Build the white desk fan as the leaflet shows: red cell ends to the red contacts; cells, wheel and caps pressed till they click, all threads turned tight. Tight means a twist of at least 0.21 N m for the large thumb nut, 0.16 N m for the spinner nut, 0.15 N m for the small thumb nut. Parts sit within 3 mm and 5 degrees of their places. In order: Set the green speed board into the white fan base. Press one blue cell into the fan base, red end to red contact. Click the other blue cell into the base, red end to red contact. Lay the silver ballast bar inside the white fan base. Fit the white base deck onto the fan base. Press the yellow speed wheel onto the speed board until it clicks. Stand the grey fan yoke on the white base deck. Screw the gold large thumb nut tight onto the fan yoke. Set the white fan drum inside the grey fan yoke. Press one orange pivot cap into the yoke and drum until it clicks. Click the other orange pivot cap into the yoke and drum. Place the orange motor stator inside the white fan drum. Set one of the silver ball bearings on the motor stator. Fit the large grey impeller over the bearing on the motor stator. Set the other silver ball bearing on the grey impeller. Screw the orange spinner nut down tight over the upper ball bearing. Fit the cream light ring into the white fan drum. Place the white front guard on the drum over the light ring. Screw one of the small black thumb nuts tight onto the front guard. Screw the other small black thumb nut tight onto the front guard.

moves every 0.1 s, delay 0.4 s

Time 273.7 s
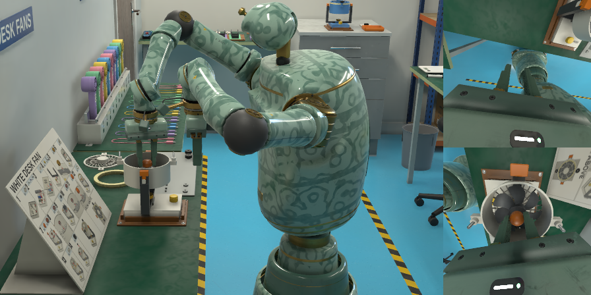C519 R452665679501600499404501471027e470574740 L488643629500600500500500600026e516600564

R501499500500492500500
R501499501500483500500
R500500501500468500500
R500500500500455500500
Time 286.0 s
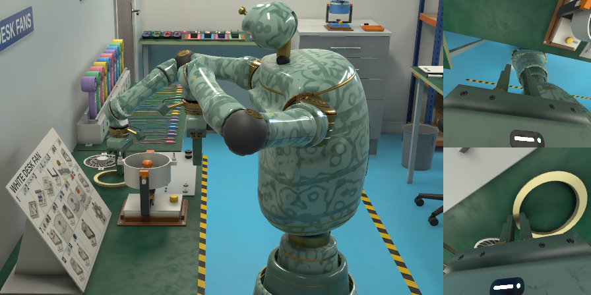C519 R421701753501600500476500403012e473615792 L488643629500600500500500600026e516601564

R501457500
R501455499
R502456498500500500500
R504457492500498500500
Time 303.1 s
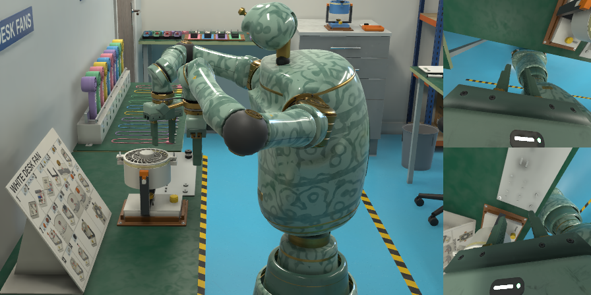C519 R461663720501600498581501559046e472607789 L488643629500600500500500600026e516601564

R511519549500497500500
R511519550501497500497
R511519548501497500500
R511519548501496500500
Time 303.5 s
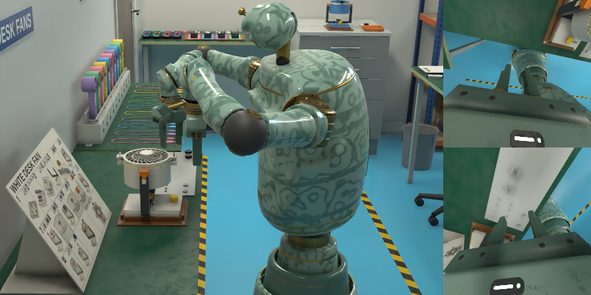C519 R464671738500600498579501562046e487614807 L488643629500600500500500600026e516601564

R511519548501496500500
R511519548500497500497
R511518547500497500500
R510517544500497500500
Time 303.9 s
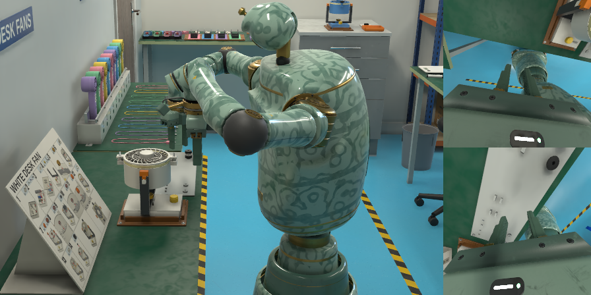C519 R469680761500600498575501566042e508617819 L488643629500600500500500600026e516601564

R508513533501498500500
R505509522501499500500e514501501
R502504510e506503500
hold
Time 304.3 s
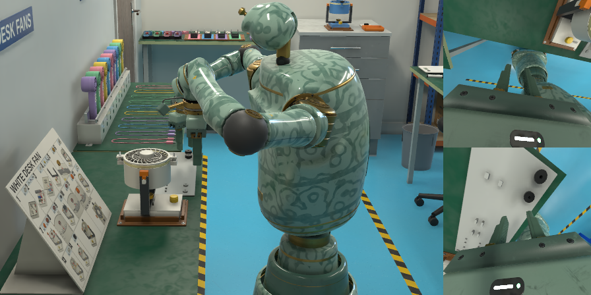C519 R473688781500600498572501569039e527615824 L488643629500600500500500600026e516601564

hold
hold
R501499500
hold
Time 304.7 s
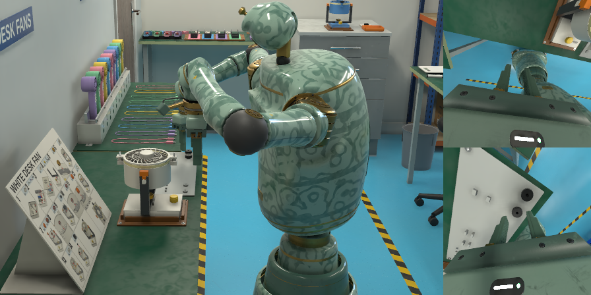C519 R474691789500600499571501571039e534615825 L488643629500600500500500600026e516601564

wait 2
R500504500
R500509500500499500500
R500513500
R500515499
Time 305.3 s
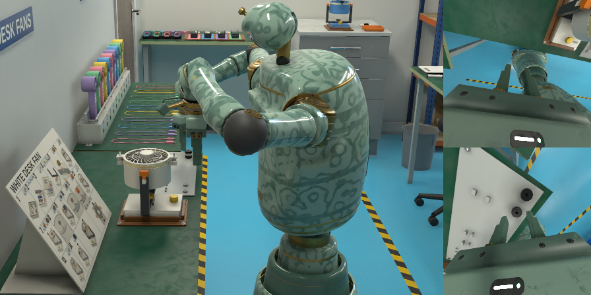C519 R475691789500600499571501570039e534615825 L488643629500600500500500600026e515601564

R500514500
R501510500
R501505500
hold
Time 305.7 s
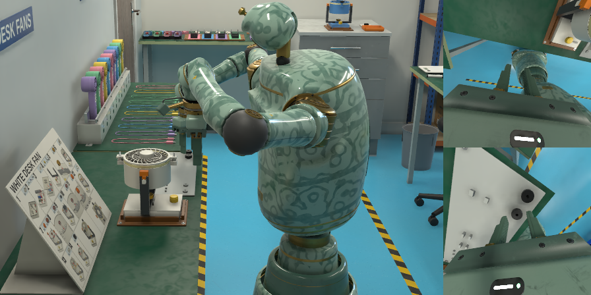C519 R475695789500600499570501571039e533615825 L488643629500600500500500600026e515601564

hold
R500500500500500500461
hold
hold
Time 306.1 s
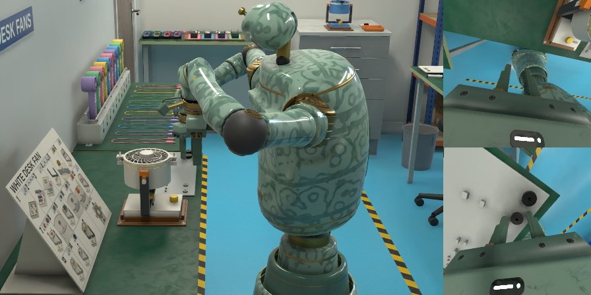C519 R475699789500600499570501571039e531616825 L488643629500600500500500600026e515601564

hold
hold
hold
R501494500
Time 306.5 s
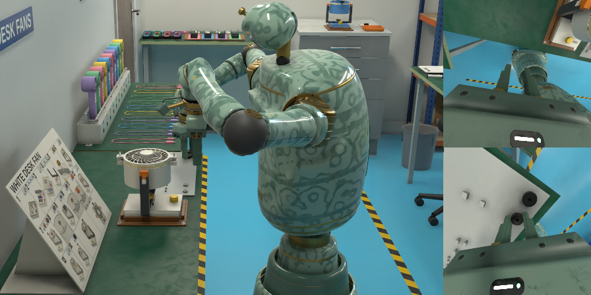C519 R474699789500600499570501571024e531616825 L488643629500600500500500600026e515601564

R501488498
R500480491499498500500
R499475482500495500500
R498475469500491500500
R498477457500488500500
R498480451500487499500
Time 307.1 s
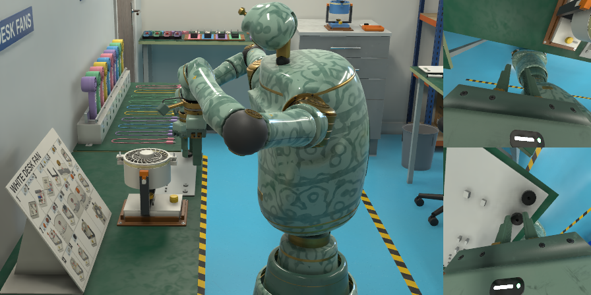C519 R475697788500600499570501571023e532615825 L488643629500600500500500600026e515601564

R497480450500487500500
R497480451500487500500
R498480450499487500500
R498480450499487500500e449497478
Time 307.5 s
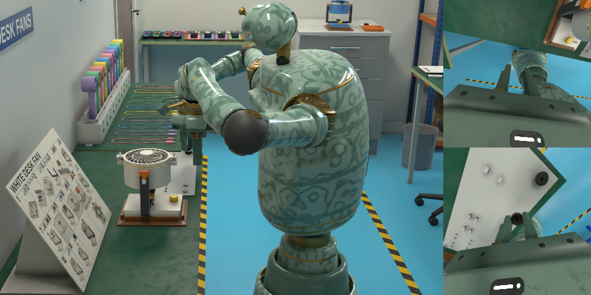C519 R474688779500600499563501577023e526615824 L488643629500600500500500600026e515601564

R498480451500487500500
R498479451500486500500
R499480450499486500500
R498480451499487500500
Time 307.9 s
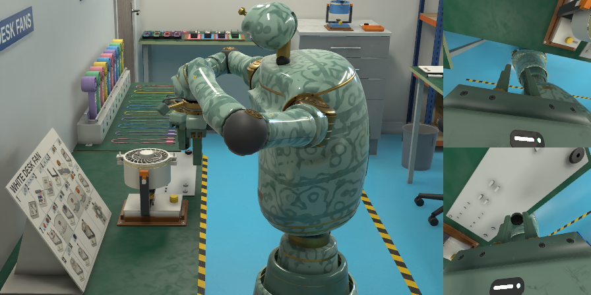C519 R473679755500600499545501589023e507618819 L488643629500600500500500600026e515601564

R498479450500487500500
R498479450500487500500
R499479450499487500500
R499480451499487500500
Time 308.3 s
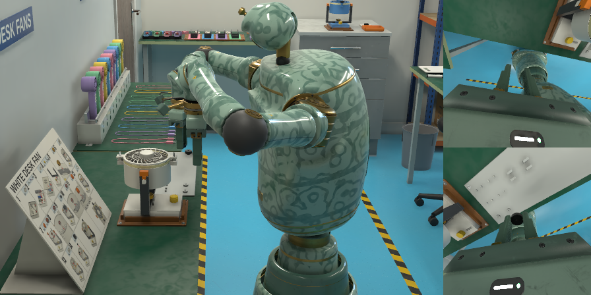C519 R473670735501600499526500596023e486614806 L488643629500600500500500600026e515601564

R499480451499486500500
R499480451499487500500
R498480452499487500500
R498481453499487500500
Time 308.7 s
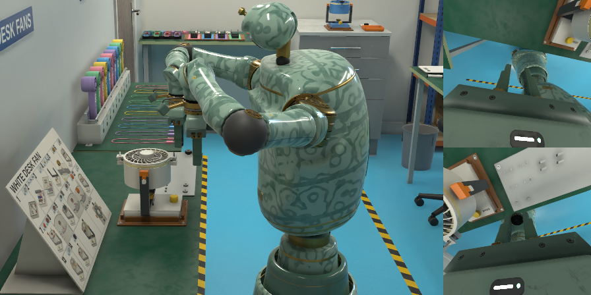C519 R472662714501600500508500600023e469608786 L488643629500600500500500600026e515601564

R499482457499488500500
R499487469499492500500
R499491480499495500500
R499496491
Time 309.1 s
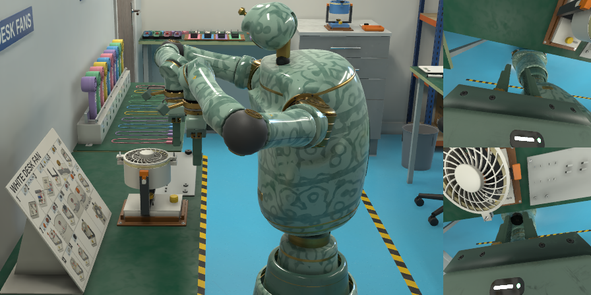C519 R472654696501600500490500600023e462601765 L488643629500600500500500600026e515601564

R500498498500499500500
hold
hold
hold
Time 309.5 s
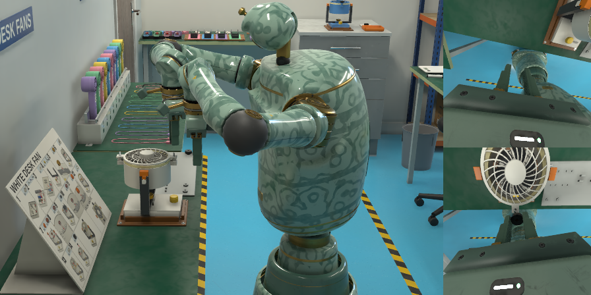C519 R471648680501600500476501597023e460598751 L488643629500600500500500600026e515601564

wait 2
R501505500
R501510500
R501512500
R501512500
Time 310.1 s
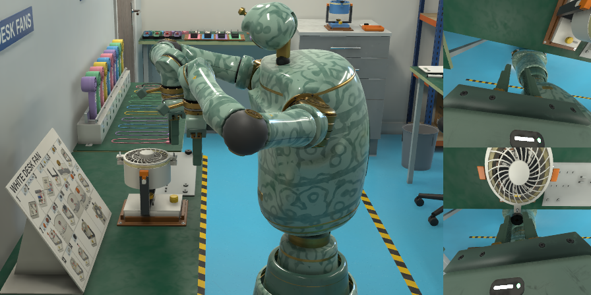C519 R471647678502600499474501597023e460598750 L488643629500600500500500600026e515601564

R501509500
R500506500
R500504501
R500503501
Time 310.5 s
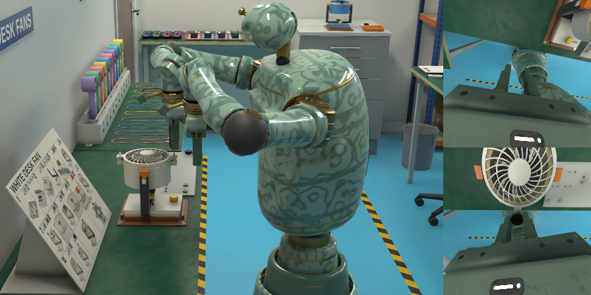C519 R471651678502600500474501597023e460600750 L488643629500600500500500600026e515601564

R501502500
R501502500
R500503500
R499503500
